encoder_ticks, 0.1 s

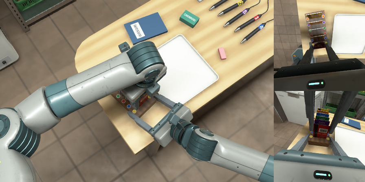R joints 60 18 -85 97 -153 38 -139, 661 166 25, 49 69 -53, 82 -58 0, 88. L joints 76 30 -75 89 78 -98 111, 661 166 88, -1 0 -100, 81 -58 -1, 53. Torso joints 738. Camera 369 138 936, 35 5 -94, 17 -99 0
2731,2247,1078,3149,308,2478,466,88,2918,2391,1195,3065,2937,933,3313,53,738

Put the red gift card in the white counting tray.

2731,2247,1079,3150,306,2482,467,84,2924,2392,1198,3066,2941,927,3315,49,738
